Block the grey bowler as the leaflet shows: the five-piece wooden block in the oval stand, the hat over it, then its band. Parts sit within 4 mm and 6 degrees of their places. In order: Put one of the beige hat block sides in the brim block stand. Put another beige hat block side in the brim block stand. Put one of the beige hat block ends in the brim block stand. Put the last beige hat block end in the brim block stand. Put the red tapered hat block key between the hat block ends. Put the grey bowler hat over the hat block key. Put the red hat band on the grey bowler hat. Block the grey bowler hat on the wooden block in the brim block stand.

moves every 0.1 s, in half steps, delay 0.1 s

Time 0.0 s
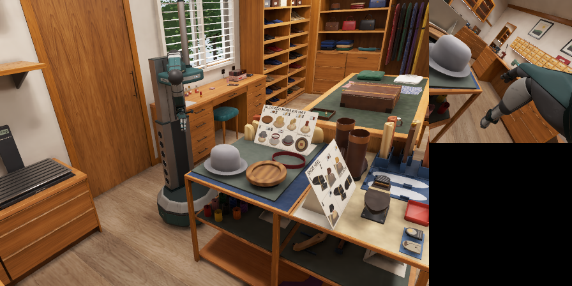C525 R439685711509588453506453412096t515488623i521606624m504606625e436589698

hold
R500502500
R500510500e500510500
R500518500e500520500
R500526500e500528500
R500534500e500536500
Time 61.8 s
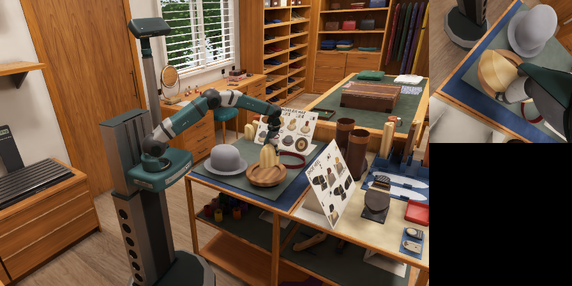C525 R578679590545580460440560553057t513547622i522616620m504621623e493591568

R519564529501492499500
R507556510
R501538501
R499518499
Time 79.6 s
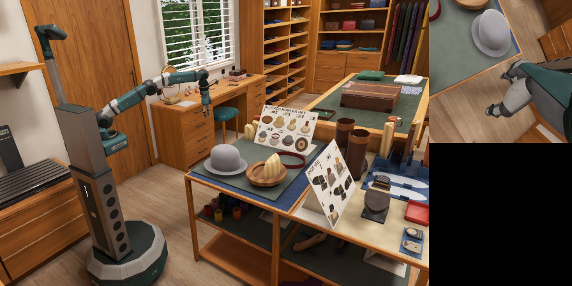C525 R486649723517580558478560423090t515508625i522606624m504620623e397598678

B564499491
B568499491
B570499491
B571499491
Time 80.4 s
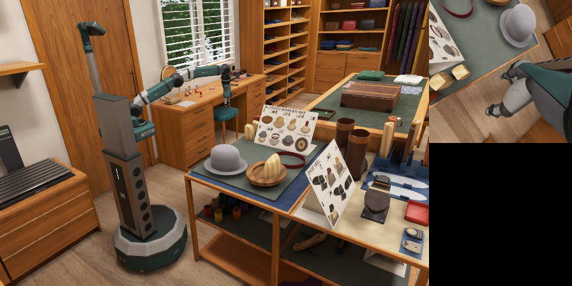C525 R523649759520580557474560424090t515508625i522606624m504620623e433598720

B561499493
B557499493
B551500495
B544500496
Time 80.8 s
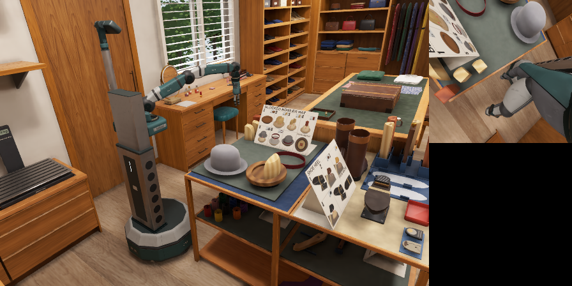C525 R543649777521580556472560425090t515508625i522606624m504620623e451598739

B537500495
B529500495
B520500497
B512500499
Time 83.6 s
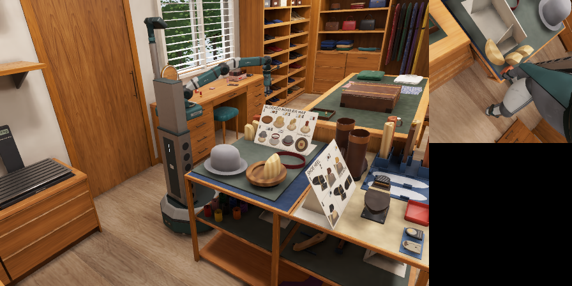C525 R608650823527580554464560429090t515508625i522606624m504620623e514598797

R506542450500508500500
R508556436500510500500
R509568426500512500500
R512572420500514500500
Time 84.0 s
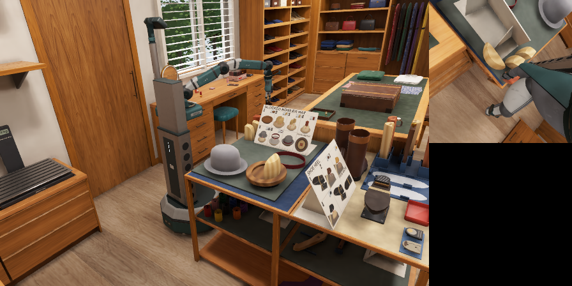C525 R609660812530580552460560431090t515508625i522606624m504620623e514596793

R512572418500516500500
R511572419500516500500
R511566425500514500500
R510558435500512500500
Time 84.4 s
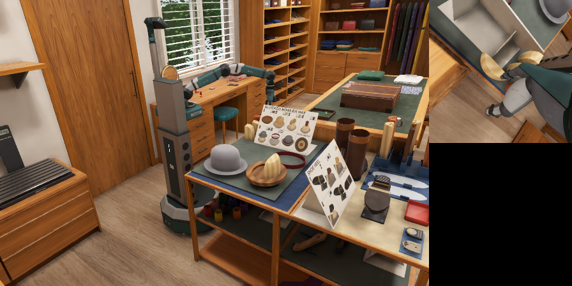C525 R612675794536580548452560436090t515508625i522606624m504620623e516599785

R506544450500508500500
R503530467500506500500
R501514484
hold
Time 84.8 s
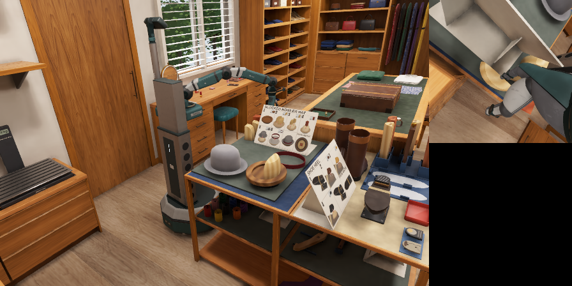C525 R613684785538580546449560439090t515508625i522606624m504620623e518603780

hold
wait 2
Rt500512500i500509496m500509496
Ri501506497m500514493
Ri501506498m500514493
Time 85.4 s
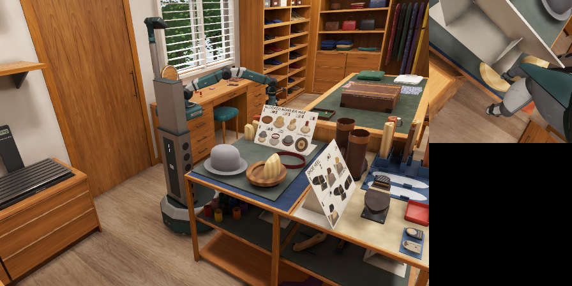C525 R613684785538580546449560439089t515513625i522609623m504624621e519603780

Ri501506497m500510495
Rm500507497
Ri501507496m500505497
Ri501509495m500505497
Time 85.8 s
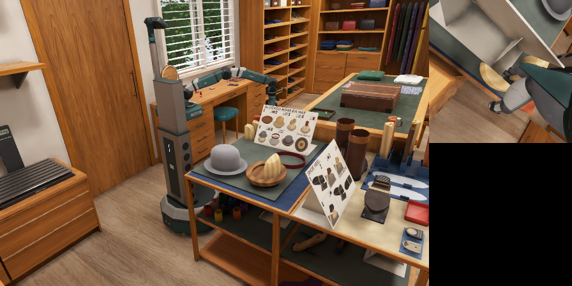C525 R613684785538580546449560439092t515520625i523615620m504638614e519603780

Ri501510494
Ri501510494
Ri501509494
Ri501508494
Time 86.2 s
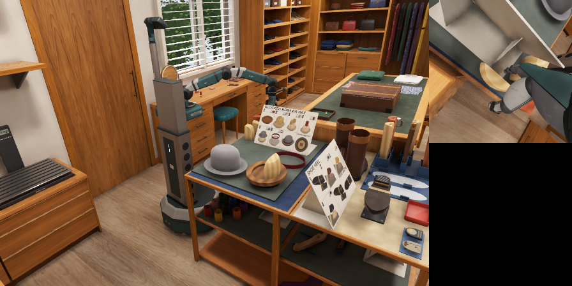C525 R613684785538580546449560439096t515520625i524627613m504642612e519603780

hold
R500502500i500505495
R501516501
R501532501500500497500i500503497
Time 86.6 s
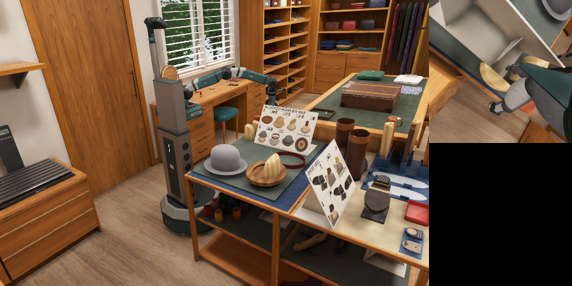C525 R613684785538580546449560439096t515520625i525633608m504642612e519603780

R501546501t500499500i500504496
R500552500500500500500
R501558499t501498500
R501560499i501504496
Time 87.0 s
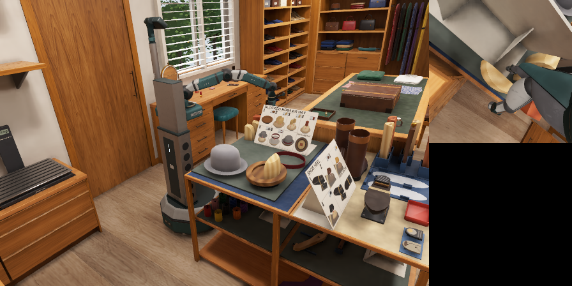C525 R613694785539580546449560439096t515519625i525633608m504642612e520607780

R500558500
R500556500
R500550500t501499500
R500540500t502499500i500503497
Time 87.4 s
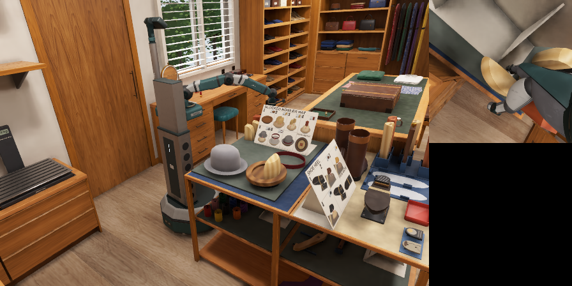C525 R613707785539580546449560439096t516518625i525634607m504642612e522614780

R500532500
R500526500t502499501
R500514500
Rt502500500
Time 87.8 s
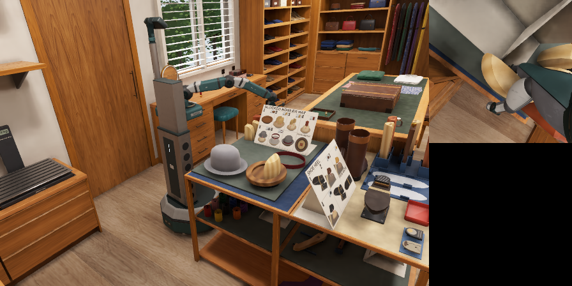C525 R614713785539580546449560439096t518516625i525635607m504642612e523619780

Rt500499500
Rt501497500
Rt500488500i499497503m500491506
Rt501496500i498489509m500486509
Rt502513501m500486508
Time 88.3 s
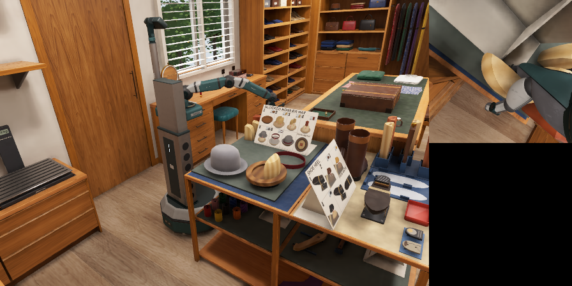C525 R614714785539580546449560439096t520513625i525634607m504641613e523619780

Rt503524501i498489508m500489505
Rt504528499i499489507m500492503
Rt501528495m500493502
Rt495524494
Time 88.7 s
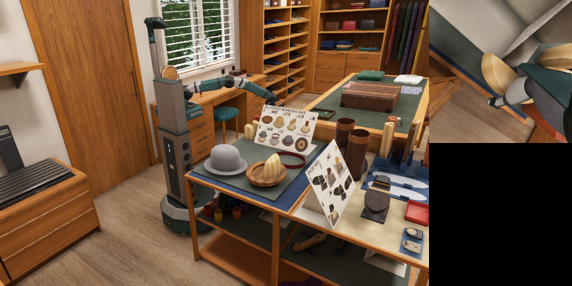C525 R614714785539580546449560439078t522530626i523620617m504624622e523619780

Rt495518494i500498501
Rt495518493
Rt496523489i500499501
Rt497526486
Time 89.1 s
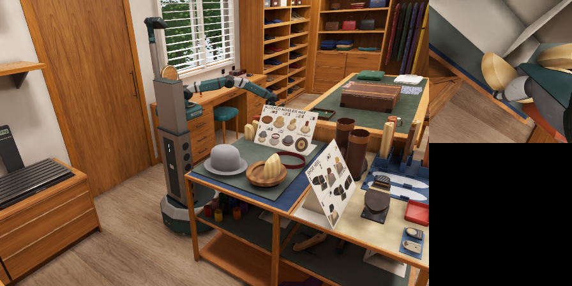C525 R614713785539580546449560439056t519548623i522617619m504621623e523619780

Rt497524486i500496502m501498501
Ri500491504m501495502
Rt498522487i501486506m501492503
hold
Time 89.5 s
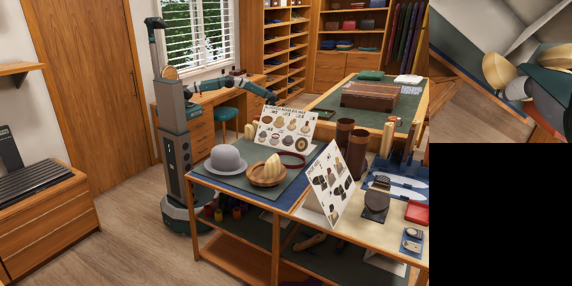C525 R614713785539580546449561439054t517552621i522619618m504623622e523619780

hold
Rt501522487i500494503m500496501
Rt500522487m501495501
R496494502m501493502
R493484502i501494503m501490503
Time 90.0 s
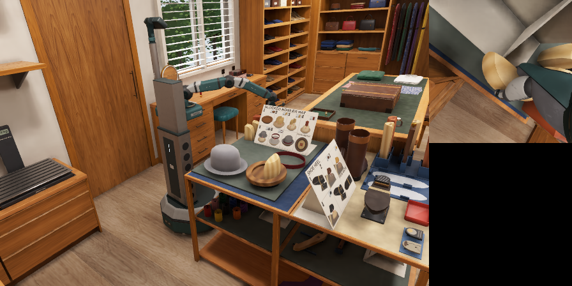C525 R614713785539580546449560439054t517552621i522619618m504622622e523619780

R494476500t500521487m501488504
R499472499m500487505
R499482499
R501490499
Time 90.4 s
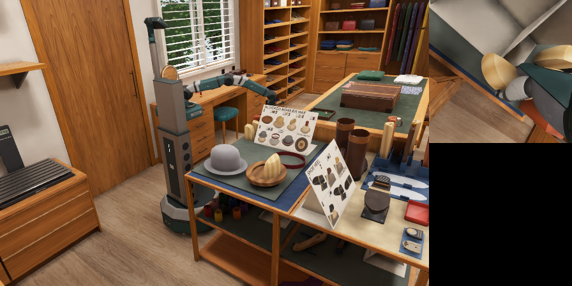C525 R613709785539580546449561439053t515552621i523619618m505623622e522615780

R500496500
hold
hold
hold
R499480499
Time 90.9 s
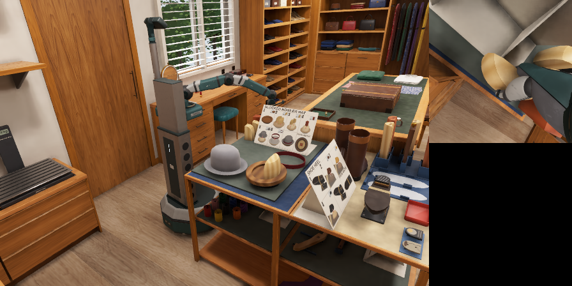C525 R613708785539580546449560439053t515552621i523619618m504622622e522615780

R499462499
R499438499
R500424500
R500410500
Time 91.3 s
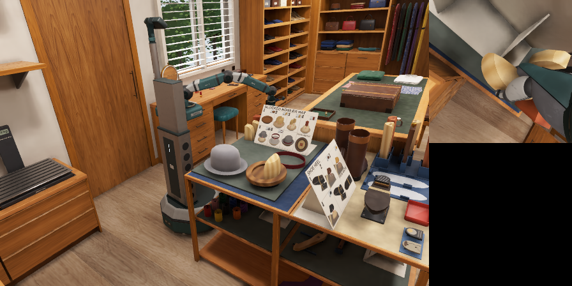C525 R613699785539580546449561439053t515552621i523619618m504622622e521610780

R499404501
R500396500
R500394500
R499392499
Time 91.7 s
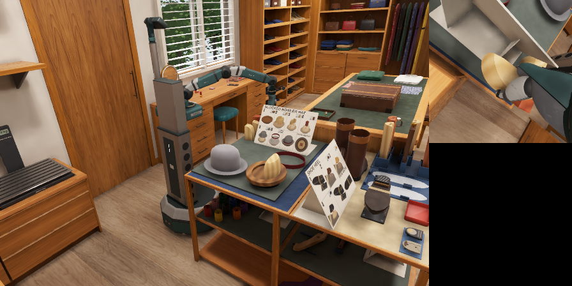C525 R613678785539580546449561439053t515552621i523619618m504622622e518601780

R499392499
R500392500
R500396500
R499406501
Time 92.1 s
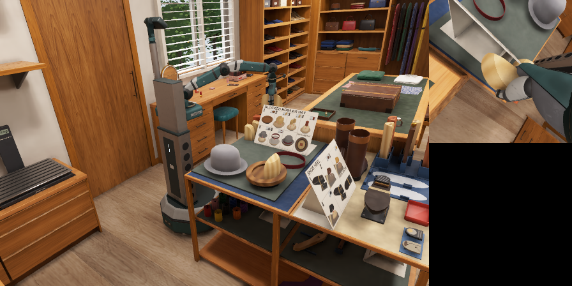C525 R613655785539580546449561439053t514552621i523619618m504622622e515596780

R500418500
R500438500
R500460500
R499480501
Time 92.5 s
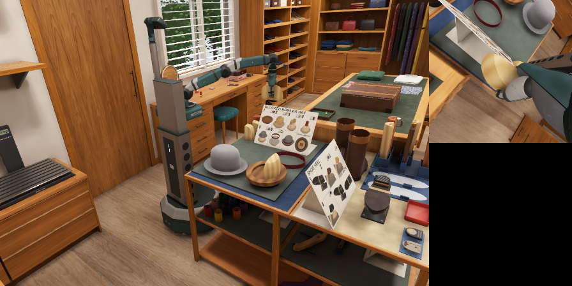C525 R613640785539580546449561439053t514552621i523619618m504622622e517599780

hold
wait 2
R499498499
hold
B496500493
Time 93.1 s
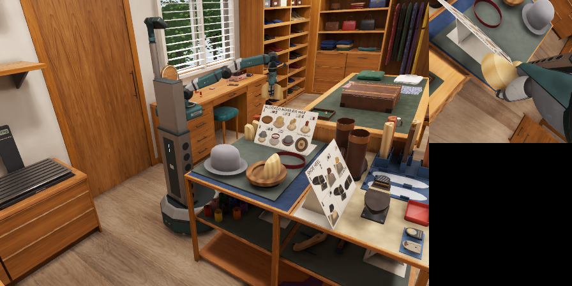C525 R613638785539580546449561439053t514552621i523619618m504622622e518602780

B490500479
R497498494 B483501463
R497496492 B476501450
B471502441
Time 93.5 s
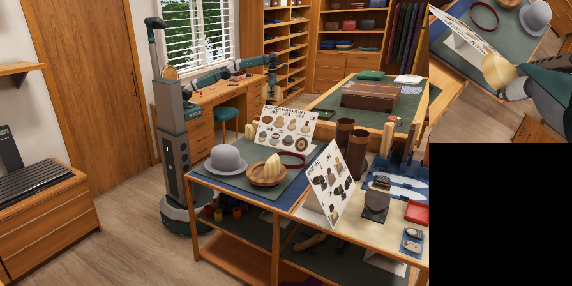C525 R611638772542580544446560442053t514552621i523619618m504622622e516602772

R497496497 B467502433
B465502428
R496498499 B464502428
B466502429
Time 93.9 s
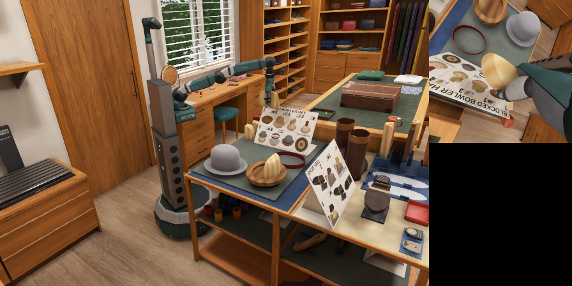C525 R598638727549580535435560453053t514552621i523619618m504622622e505603746

B468502435
B472502443
B478501455
R500498503 B485501470
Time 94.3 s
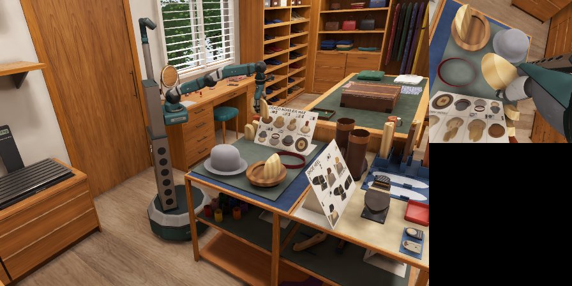C525 R575638686555580525428561467053t514552621i523619618m504622622e488602723

R503500506 B492500484
R503500506 B500500491
R500498506 B507500485
R500500503 B513500470
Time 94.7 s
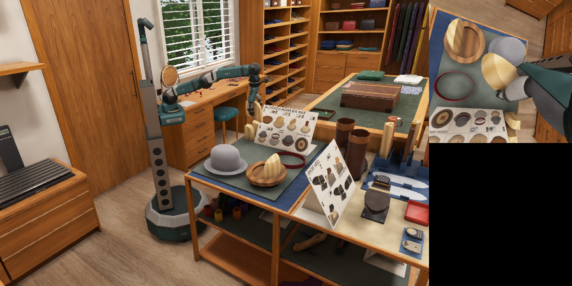C525 R567638675557580521426561471053t514552621i523619618m504622622e482602717

R497498497 B519500454
R497500494 B524499442
B528499433
R499500499 B531498428
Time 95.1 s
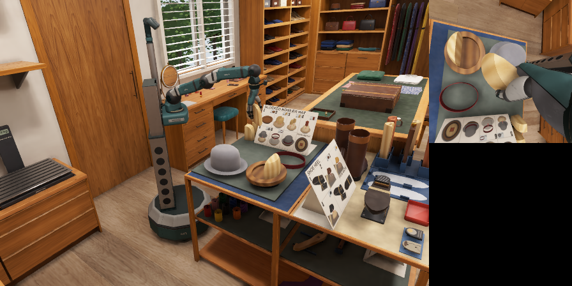C525 R564638657559580514423561480053t514552621i523619618m504622622e485602709

B532498425
B532498425
B530498429
B527498436
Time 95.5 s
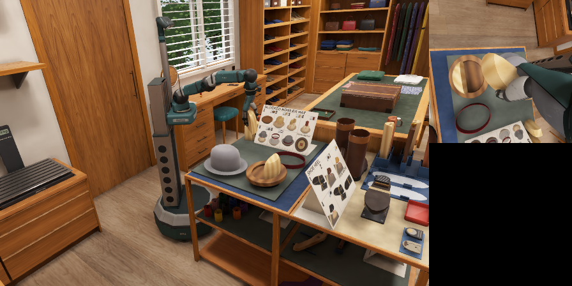C525 R554638626560580502420560497053t514552621i523619618m504622622e487602694

B523499447
B517499460
R499498504 B511500474
R499496504 B505500489
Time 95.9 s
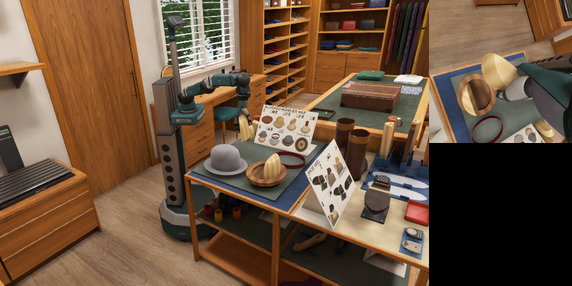C525 R541638604560580492421560510053t514552621i523619618m504622622e486602682

R502496504
R502498504
hold
hold
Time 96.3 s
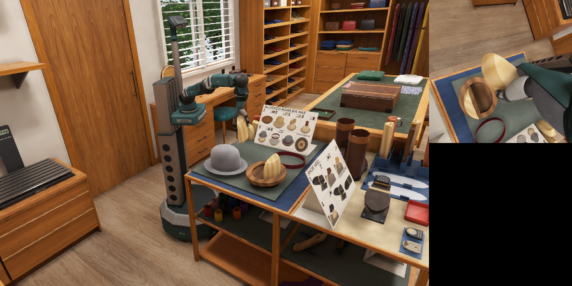C525 R540638602560580490421560512053t514552621i523619618m504622622e486602681

hold
R500504503500490500500 B500500500
R502510504500478500500
R502516507500466500500
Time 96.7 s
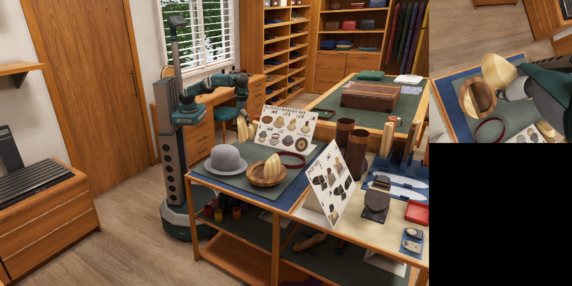C525 R540639602560580492421561510053t514552621i523619618m504622622e486601681

R505522510499454501500
R506526511497446500500
R509530511497442500500
R509528511499442501500
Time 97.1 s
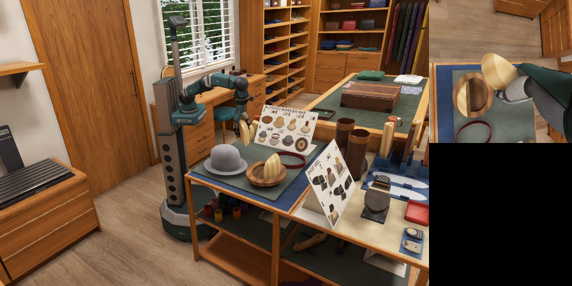C525 R541644604560580511422561484053t514552621i523619618m504622622e485597683

R509530511499440501500
R510530510497440500500
R509530511497440500500
R510528512497440500500
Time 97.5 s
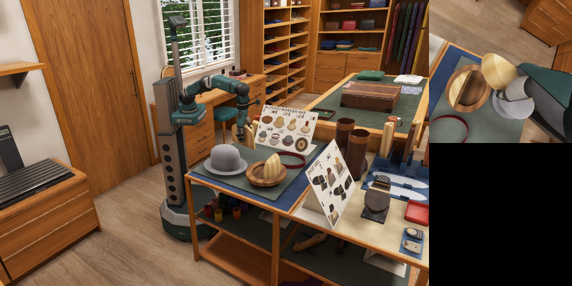C525 R543651608549580534437560451053t514552621i523619618m504622622e486599682

R512530514499440501500
R513530512497440500500
R513530512496440502500
R512528514496442502500
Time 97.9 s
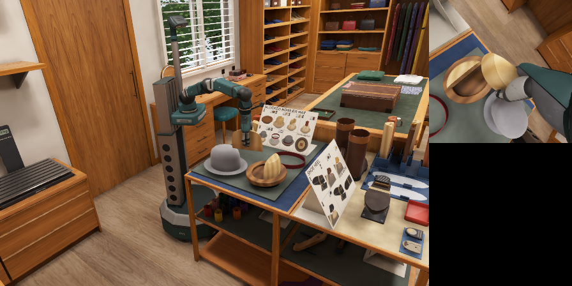C525 R545658611529581551465559427053t514552621i523619618m504622622e488602682

R512528514496442502500
R513530515496440502500
R513530515496440502500
R512530517496440502500
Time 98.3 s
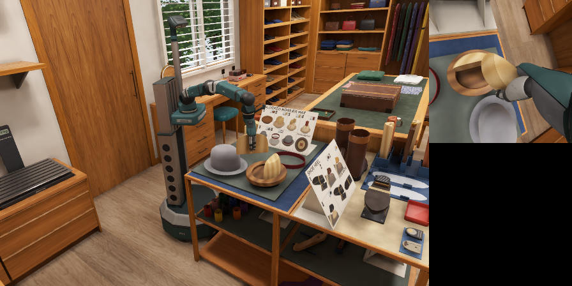C525 R547665614504582557499557418053t514552621i523619618m504622622e490605682

R512530517496440502500
R513530518496442502500
R513530518496442502500
R512530519496440502500
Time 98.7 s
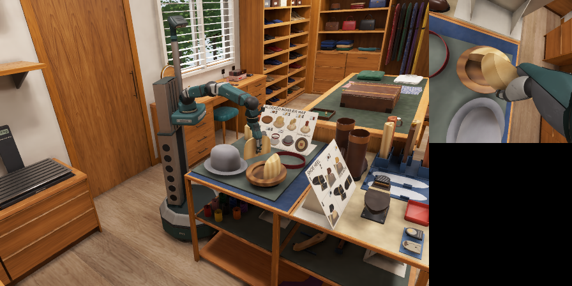C525 R548672618479583551535555424053t514552621i523619618m504622622e493607683

R512534517496442502500
R509554514496458502500
R506570508497476500500
R502562504
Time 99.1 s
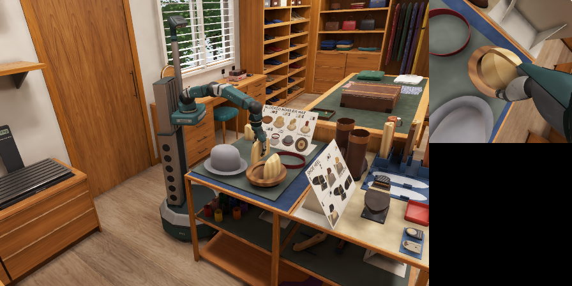C525 R550681621460584536561554442053t514552621i523619618m504622622e496609684

R500542500500498500500
R500518500
R500504500
hold
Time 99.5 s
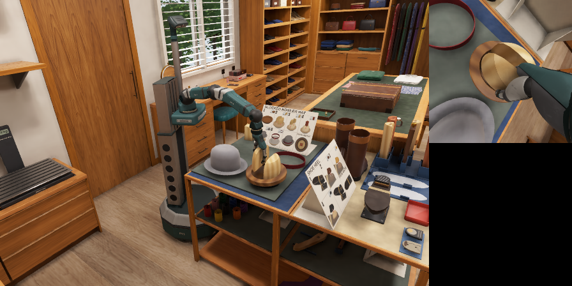C525 R550691621458584535563555445053t514552621i523619618m504622622e497613684

R500496500499500499500
hold
R500498500499500499500
hold
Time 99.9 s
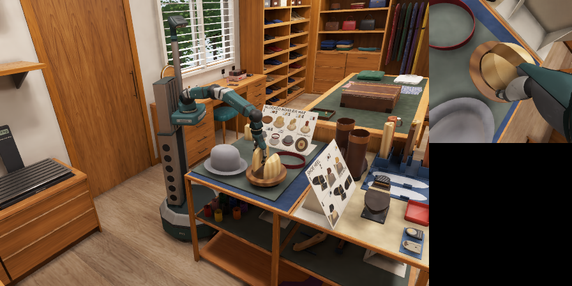C525 R550691621458584535563554445053t514552621i523619618m504622622e497612684

hold
R501508499499500499500
R504520498497500497500
R504526498
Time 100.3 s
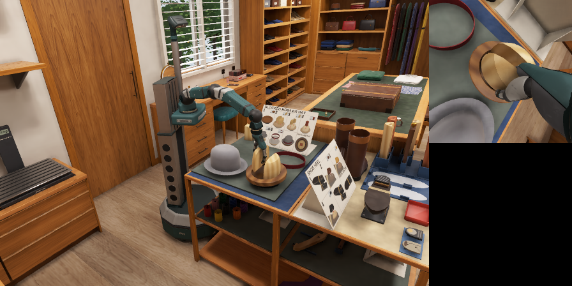C525 R550691621459584534563554444053t514552621i523619618m504622622e497612684

R501524499
R500524500
R499522501
R497516503
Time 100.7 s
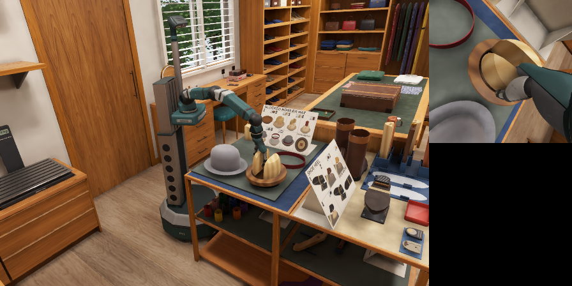C525 R551697621459585534564553444053t514552621i523619618m504622622e497615683

R494510503
R496504502
hold
hold
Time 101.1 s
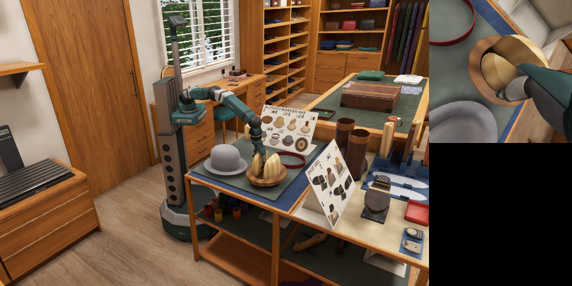C525 R550700621459585533564553444053t514552621i523619618m504622622e497615683

hold
Rt497476506i499494503m500496501
Rt502477506m500494502
Rt507473506i498494503m499493502
R497502503t504477502i498494503m499494502
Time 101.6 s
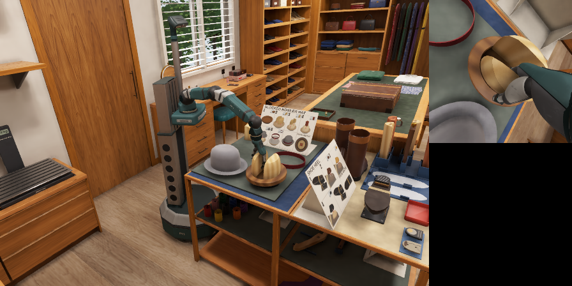C525 R550700621459585533564552444068t514535626i522616620m504620623e497615683

Rt499480500i498494503
Rt494481499i499494503m500497501
Rt494480498i500494503m501498501
Rt496486498i501496502m501500500
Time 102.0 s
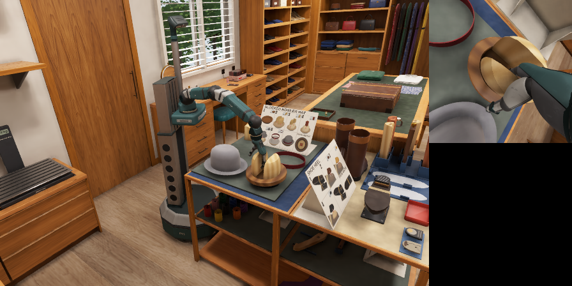C525 R551700621460586533564552444090t515511627i521614621m503618623e497614683

Ri502497502m502502500
Ri503498501m502504499
Ri503500500m501505499
Ri502503498m499501499
R499502501i500505497m499499500
